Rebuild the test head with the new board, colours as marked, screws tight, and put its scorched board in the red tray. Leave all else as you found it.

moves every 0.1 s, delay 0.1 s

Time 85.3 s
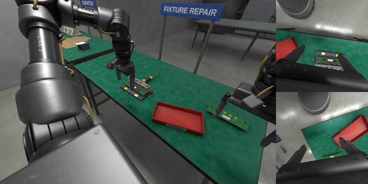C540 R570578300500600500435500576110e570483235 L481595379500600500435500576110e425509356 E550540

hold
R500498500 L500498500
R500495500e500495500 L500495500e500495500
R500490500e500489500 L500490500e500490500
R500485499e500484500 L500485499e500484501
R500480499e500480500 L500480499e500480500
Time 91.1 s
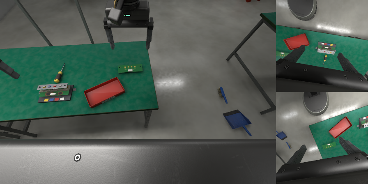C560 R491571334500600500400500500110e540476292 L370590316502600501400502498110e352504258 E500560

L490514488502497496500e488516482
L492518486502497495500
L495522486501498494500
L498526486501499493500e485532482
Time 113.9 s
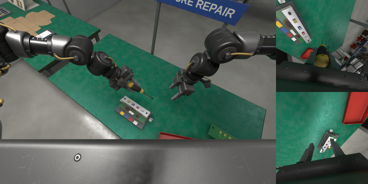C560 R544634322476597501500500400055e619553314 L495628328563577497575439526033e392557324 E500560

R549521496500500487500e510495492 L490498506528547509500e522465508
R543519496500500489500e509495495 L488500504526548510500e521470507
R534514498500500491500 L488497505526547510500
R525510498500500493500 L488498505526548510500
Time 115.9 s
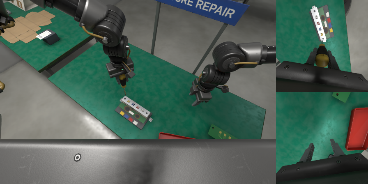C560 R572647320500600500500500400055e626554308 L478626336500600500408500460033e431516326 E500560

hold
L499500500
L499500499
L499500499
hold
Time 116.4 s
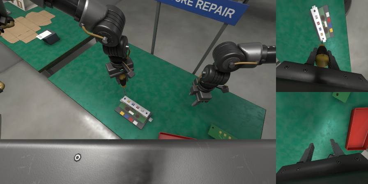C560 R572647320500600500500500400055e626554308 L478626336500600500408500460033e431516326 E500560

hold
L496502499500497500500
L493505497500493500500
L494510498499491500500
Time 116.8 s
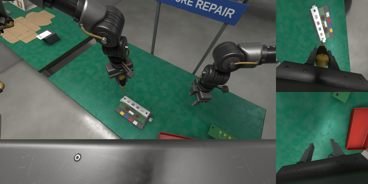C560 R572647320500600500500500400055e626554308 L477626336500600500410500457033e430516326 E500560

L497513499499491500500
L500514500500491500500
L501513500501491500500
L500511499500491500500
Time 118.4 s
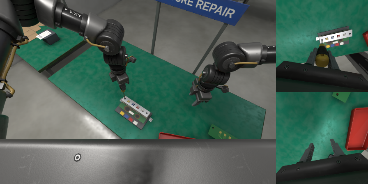C560 R572647320500600500500500400055e626554308 L476636335500600500556500417033e425532331 E500560

L500501500500486500500
hold
hold
hold
L500501499500478500500
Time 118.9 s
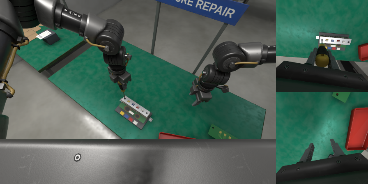C560 R572647320500600500500500400055e626554308 L476636335500600500572500431033e425533331 E500560

L500500499500455500500
L500500499500444500500
L500501500499443499500e495510501
L500501500500443499500
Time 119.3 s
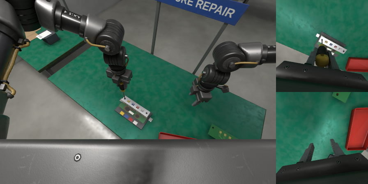C560 R572647320500600500500500400055e626554308 L476636335500600500597500474033e423536331 E500560

L500500499500443500500
L500500499500443500500
L500501500499442500500e496508501
L500500500499443500500
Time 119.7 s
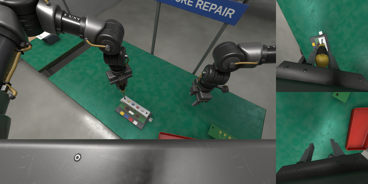C560 R572647320500600500500500400055e626554308 L476636335500600501585499553033e421540332 E500560

L500501500500443500500e501501500
L500500499500442500500e500498500
L500500500500442500500e500500500
L500500500499443500500e501502500
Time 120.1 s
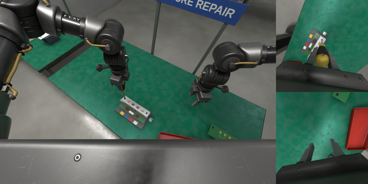C560 R572647320500600500500500400055e626554308 L476636335500600501519499598033e421541332 E500560

L500500500499443500500e501498500
L500500500499443500500e501498500
L500501500500446500500
L500501499500465500500
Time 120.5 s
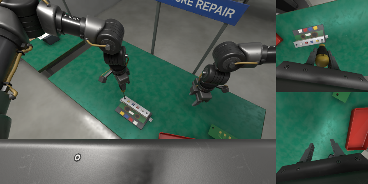C560 R572647320500600500500500400055e626554308 L476636335500600500441500581033e421541332 E500560

hold
hold
hold
L500498500499504500500
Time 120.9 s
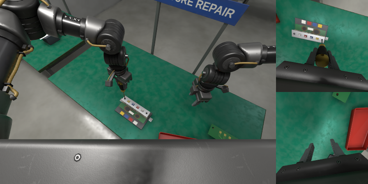C560 R572647320500600500500500400055e626554308 L476636335500600501419500559033e421542332 E500560

L500495501499510500500
L500495500499528500500e502490499
L499497500500547500500e502489499
L500499499500557500500
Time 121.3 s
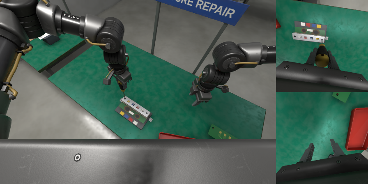C560 R572647320500600500500500400055e626554308 L476634335500600500431500572033e421540332 E500560

L500499500500557500500e504489499
L500500500500558500500
L500500500500558500500
L500499499500558499500
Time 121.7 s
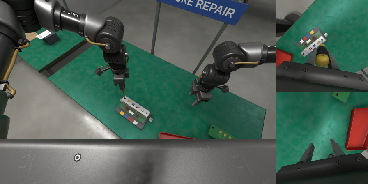C560 R572646320500600500500500400055e626553308 L476634335500600500506500600033e423536331 E500560

L499500499500559499500e502490499
L499500500501559500500
L500499500501558500500
R500500500 L500499499500559500500e505490498
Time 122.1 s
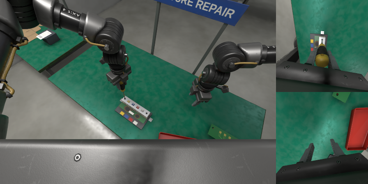C560 R572647320500600500500500400055e626554308 L476635335500600500577500563033e424533331 E500560

L499499500500558500500
L500500501500559500500e507489498
L500500500500558500500
L500499500500559500500
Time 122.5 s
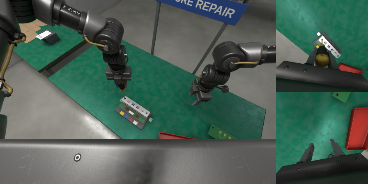C560 R572647320500600500500500400055e626554308 L476635335500600500599500485033e426529330 E500560

L499499500500558500500e506489497
L500500500500558500500
L500499500500558500500e501497499
L500499500500559500500
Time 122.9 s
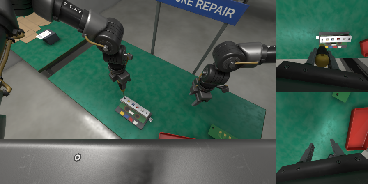C560 R572647320500600500500500400055e626554308 L476634335500600500556500417033e429525329 E500560

L499500500500558499500
L500500500500559500500e499502501
L500500500500556500500
L500503500500542500500
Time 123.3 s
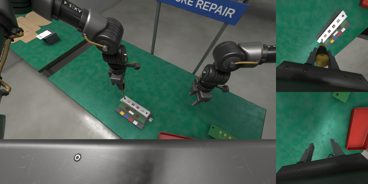C560 R572646320500600500500500400055e626554308 L476634335500600500475500403033e429524329 E500560

L500505500500523500500
L500504500500490500500
L500501500500462500500
L500501500500448500500
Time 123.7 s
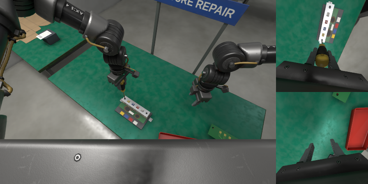C560 R572647320500600500500500400055e626554308 L476636336500600500447500415033e429526330 E500560

L499501500500444500500
L499501500500444500500e493510502
L500501499500443500500
L499501499500443500500
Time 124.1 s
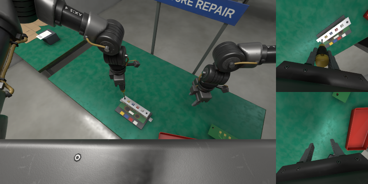C560 R572647320500600500500500400055e626554308 L476636336500600500519500402033e426530331 E500560

L499501499500444500500e494508501
L500501500500444500500
L500501500500443500500
L500501500500443500500
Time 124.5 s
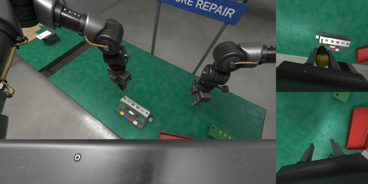C560 R572646320500600500500500400055e626554308 L476635335500600500583500445033e424533331 E500560

L499501500500443500500e496508501
L500501500500443500500
L500501500500444500500e497506501
L500501500500445500500e499503500
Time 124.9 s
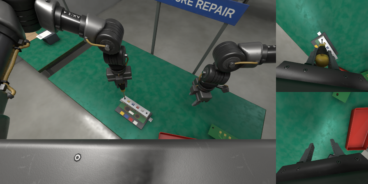C560 R572647320500600500500500400055e626554308 L476636335500600500597500523033e423537332 E500560

L500501500500444500500
L500501500500444500500
L500501500500444500500
L500501500500444500500
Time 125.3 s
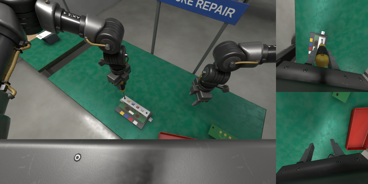C560 R572646320500600500500500400055e626553308 L476635335500600500553500585033e422539332 E500560

L500501500500445500500e501500500
L500501500500444500500e502495500
L500501500500444500500
L500501500500444500500
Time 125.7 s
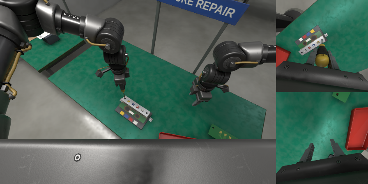C560 R572646320500600500500500400055e626553308 L476635336500600500476500597033e421540332 E500560

L500501500500448500500e496507501
L499501500500467500500
hold
L500501500500498500500
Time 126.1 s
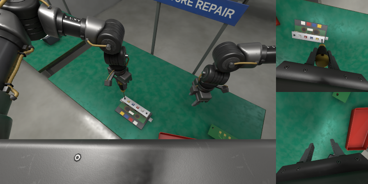C560 R572647320500600500500500400055e626554308 L476636335500600500420500560033e421543332 E500560

hold
hold
R500500500 L500498500500504500500
L499495500500510500500
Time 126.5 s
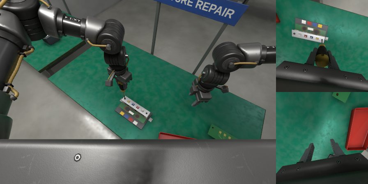C560 R572647320500600500500500400055e626554308 L476636335500600500419500559033e421543332 E500560

L500495500500528500500
L500497500500547500500
L500499500500556500500e503489499
L500500500500559500500
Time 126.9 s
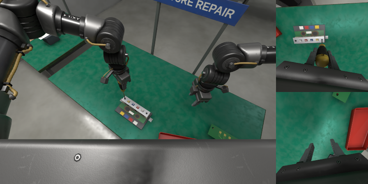C560 R572647320500600500500500400055e626554308 L476635335500600500446500584033e421541332 E500560

L500500499500558500500
L500499499500558500500e504490499
L499499499500558500500
L500499500500559500500
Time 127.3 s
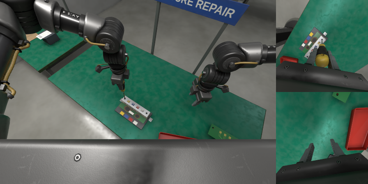C560 R572647320500600500500500400055e626554308 L476634335500600500525500597033e422537331 E500560

L500500500500559500500e505490499
L500500500500559500500
L500499500500559500500
L500500499500559500500e505489498
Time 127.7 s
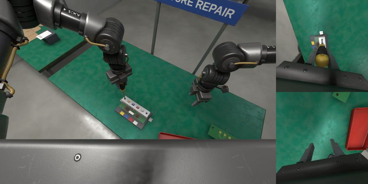C560 R572647320500600500500500400055e626554308 L476635335500600500589500546033e424533331 E500560

L499500500500558500500
L500499500500558499500
L500499500500558499500e504490498
L499499500500559500500
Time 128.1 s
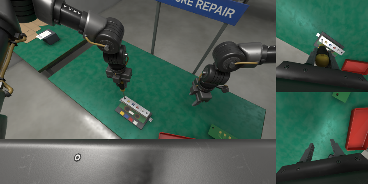C560 R572647320500600500500500400055e626554308 L476634335500600500594500465033e426529330 E500560

L500499500500559500500
L500500500500559500500e508489497
L500500500500558500500e505494498
L500499500500558500500e500500500
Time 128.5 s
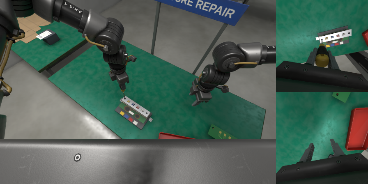C560 R572647320500600500500500400055e626554308 L476634335500600500537500407033e429525329 E500560

L500499500500558499500
L499500500500556499500e498501500
L500503500500543500500e499505501
L500505500500523500500
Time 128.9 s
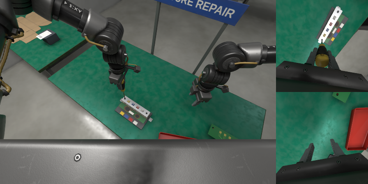C560 R572647320500600500500500400055e626554308 L476634335501600500458500409033e429524329 E500560

L500504500500491500500
L500502500500462500500
L500501499500447500500
L500501500500444500500
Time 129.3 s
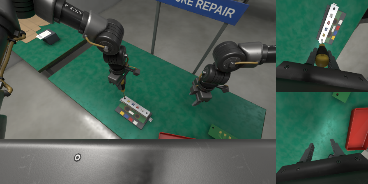C560 R572646320500600500500500400055e626553308 L476635336500600500461500408033e428527330 E500560

L500501500500443500500
L500501500500443500500e494509502
L499501499500443500500
L499501499500443500500
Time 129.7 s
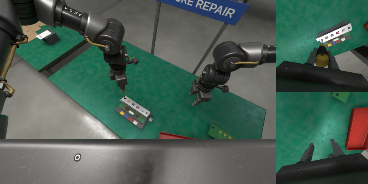C560 R572647320500600500500500400055e626554308 L476635336500600500538500408033e426531331 E500560

L500501500500443500500
L500501500500443500500e497508501
L500501500500444500500
L499501499500443500500
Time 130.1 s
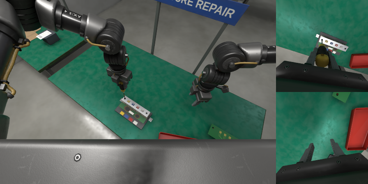C560 R572647320500600500500500400055e626554308 L476635335500600500593500463033e424535331 E500560

L500501500500444500500e497506501
L500501500500443500500
L500501500500443500500e500504500
L500501500500444500500
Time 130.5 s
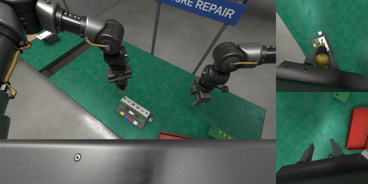C560 R572647320500600500500500400055e626554308 L476636335500600500591500540033e422538332 E500560

L500501500500444500500
L500501500500444500500
L500501500500444500500e498503501
L500501500500444500500e502496500
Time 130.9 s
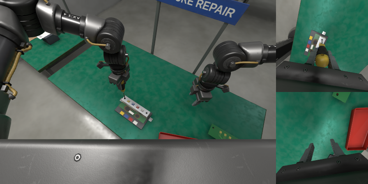C560 R572646320500600500500500400055e626553308 L476635335500600500535500594033e421541332 E500560

L500501500500444500500
L500501500500444500500
L500501500500444500500e499502500
L499501500500448500500
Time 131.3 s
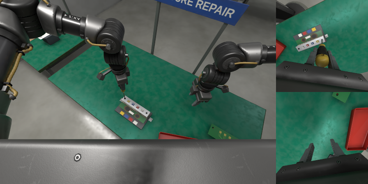C560 R572647320500600500500500400055e626554308 L476635336500600500457500590033e421542332 E500560

L499501500500466500500
L500501500500487500500
hold
hold
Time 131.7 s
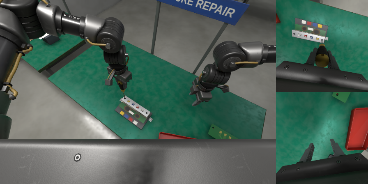C560 R572646320500600500500500400055e626553308 L476635336500600500419500559033e421542332 E500560

L499498500500504500500
L499495500500510500500
L500495500500529500500
L500497499500547500500e503489499
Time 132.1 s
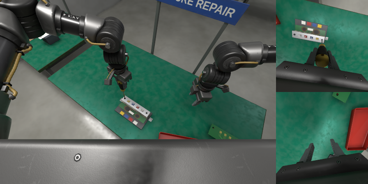C560 R572646320500600500500500400055e626553308 L476634336500600500422500563033e421541332 E500560

L500499499500556500500
L500499500500558500500
L500500499500559500500e504489499
L500500500500558500500
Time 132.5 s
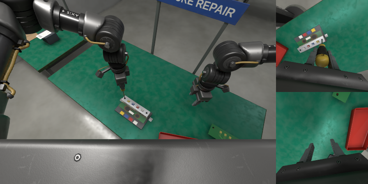C560 R572646320500600500500500400055e626553308 L476633335500600500485500599033e422537332 E500560

L500499500500558500500
L500500499500559499500
L499499499500559499500e502491499
L499499500500558500500
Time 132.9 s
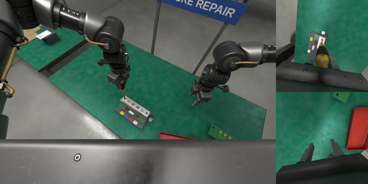C560 R572646320500600500500500400055e626553308 L476634335500600500563500578033e423534331 E500560

L500500500500558500500e508487498
L500501500500559500500
L500499500501558500500
L500499500500558499500
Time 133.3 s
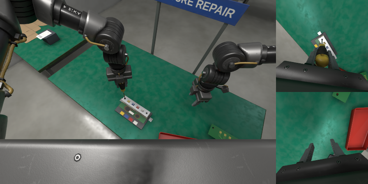C560 R572647320500600500500500400055e626554308 L476634335500600500600500506033e426529330 E500560

L499499500500558500500e506490498
L500499500500559500500
L500499500500559500500
L500500500500558500500
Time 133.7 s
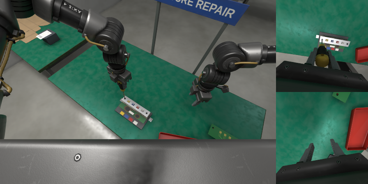C560 R572647320500600500500500400055e626554308 L476634335500600500571500430033e428526330 E500560

L500500500500558500500e502497499
L500500500500558500500
L499499500500559499500e501498499
L500500500500556499500e496503501
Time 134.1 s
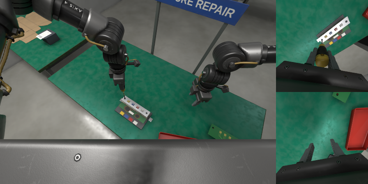C560 R572647320500600500500500400055e626554308 L476634335500600500496500400033e430524329 E500560

L500503500500542500500
L500505500500522500500
L500504500500491500500
L500501500500462500500
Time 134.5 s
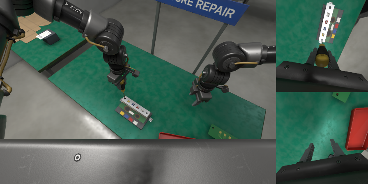C560 R572647320500600500500500400055e626554308 L476635336500600500441500419033e429525329 E500560

L500501499500447500500
L499501500500444500500
L499501500500444500500
L499501500500443500500e493510502
